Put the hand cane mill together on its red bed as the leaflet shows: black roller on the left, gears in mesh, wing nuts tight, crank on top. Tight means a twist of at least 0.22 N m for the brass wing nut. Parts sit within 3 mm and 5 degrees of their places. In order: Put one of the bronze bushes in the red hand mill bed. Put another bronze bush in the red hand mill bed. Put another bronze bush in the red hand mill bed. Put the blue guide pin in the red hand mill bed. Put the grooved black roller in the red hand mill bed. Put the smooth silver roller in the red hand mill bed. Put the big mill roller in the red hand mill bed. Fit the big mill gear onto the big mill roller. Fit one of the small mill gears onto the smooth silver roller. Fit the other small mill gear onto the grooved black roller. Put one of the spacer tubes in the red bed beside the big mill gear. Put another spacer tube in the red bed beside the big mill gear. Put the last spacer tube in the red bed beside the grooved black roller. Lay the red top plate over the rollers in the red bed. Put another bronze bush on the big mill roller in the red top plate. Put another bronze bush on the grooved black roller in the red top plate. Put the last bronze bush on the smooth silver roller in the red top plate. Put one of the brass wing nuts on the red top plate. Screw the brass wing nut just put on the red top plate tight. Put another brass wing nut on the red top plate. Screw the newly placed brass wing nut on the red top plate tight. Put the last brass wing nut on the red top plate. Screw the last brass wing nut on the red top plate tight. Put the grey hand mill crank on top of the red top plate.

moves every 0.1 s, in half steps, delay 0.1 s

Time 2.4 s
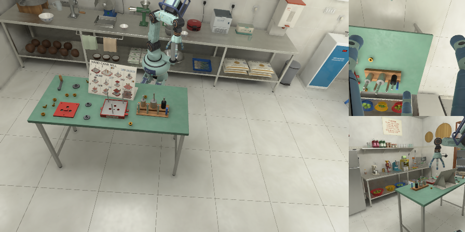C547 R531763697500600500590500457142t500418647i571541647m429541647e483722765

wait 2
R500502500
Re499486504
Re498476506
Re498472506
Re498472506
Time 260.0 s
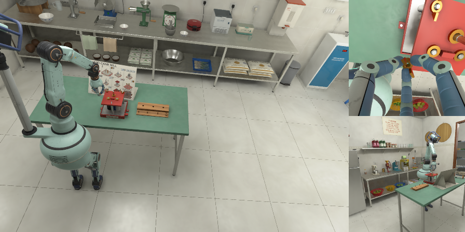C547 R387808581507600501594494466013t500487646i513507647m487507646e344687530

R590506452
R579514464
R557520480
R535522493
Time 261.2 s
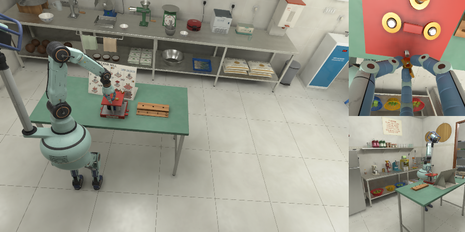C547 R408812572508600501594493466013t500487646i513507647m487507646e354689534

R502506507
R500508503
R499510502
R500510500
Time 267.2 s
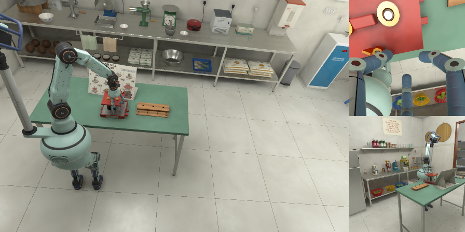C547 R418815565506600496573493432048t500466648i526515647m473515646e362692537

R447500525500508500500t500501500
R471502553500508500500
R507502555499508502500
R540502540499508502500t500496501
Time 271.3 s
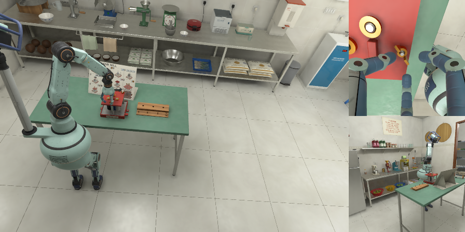C547 R405815571497600493462492408044t500471646i526515647m473515646e359691538

R496472502500492500500t500502500i498499500m502499500
R481466509500476500500t500503499i496497499m504498499
R466468519500456500500t500501500i499499500m501500500
R442484532500440500500t500504499i494497498m505497498
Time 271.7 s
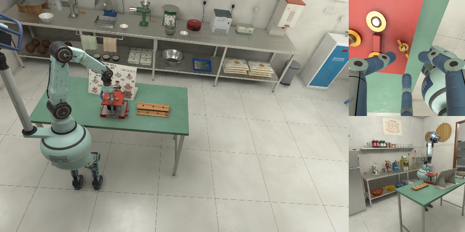C547 R403810572498600493470493405042t500472646i525515646m475514646e355690536

R421504543500432500500t500500501i500500501m500500501
R410518551502430501500t500504499i495497499m505497499
R406526550502428501500t500500501i501500501m499501501
R409528549503430502500t500504499i495497499m504497499
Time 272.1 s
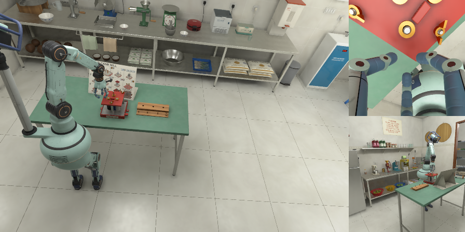C547 R387810581502600493519492402036t500474646i522513646m477513646e348689535

R407530548502428504500t500499501i501501501m499501501
R409530549502428504500
R409530549503428502500
R409528549503428502500
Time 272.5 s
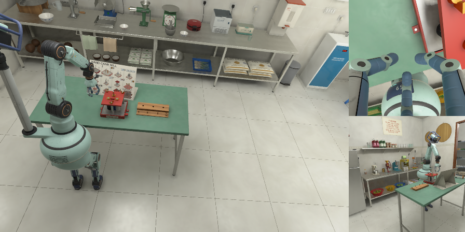C547 R367816591505600495568493427034t500475647i521512646m478513646e345690540

R408528551502428504500
R409530549502430504500
R408530551502428504500i501500500
R409530549499428504500
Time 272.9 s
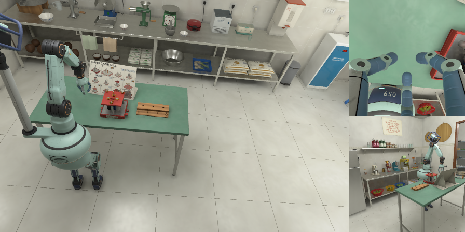C547 R347823602506600499596494473035t500474647i522513647m478513647e341693548

R409530549499428504500
R409530549502428504500
R409530549502428504500
R410530551499430504500
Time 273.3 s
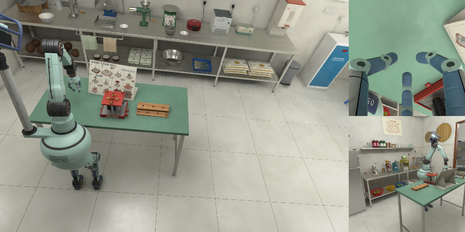C547 R327829613504600501596496528036t500474647i523513647m478513647e334699559

R408532551499428504500
R409532549500428503500
R412530549500428503500
R410530551499428502500
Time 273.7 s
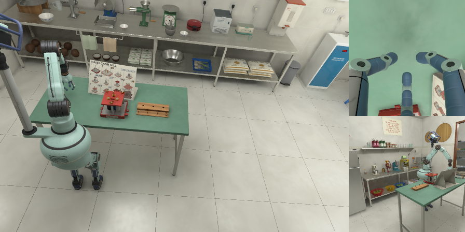C547 R307835624502600501567498574036t500474647i523513647m478513647e325708569

R409530549499430502500
R413530547499432502500
R420528545499436502500
R434522536500448503500
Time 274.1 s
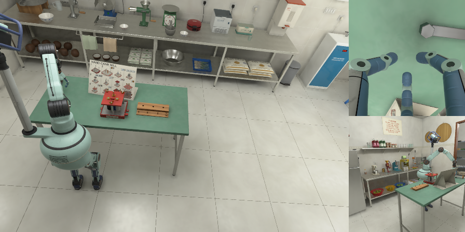C547 R287842635501600500519500598036t500474647i523513647m478513647e314720578

R454514526502462501500
R475508514502480501500
hold
hold
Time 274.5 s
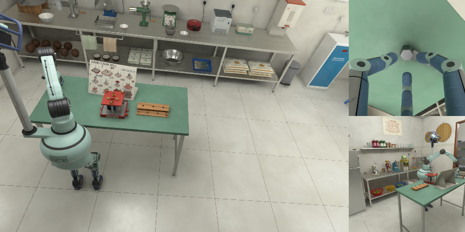C547 R276845641500600500489500599036t500474647i523513647m478513647e308728582

R502498501500500500500
hold
R498506499502498501500
R499522494509494502500
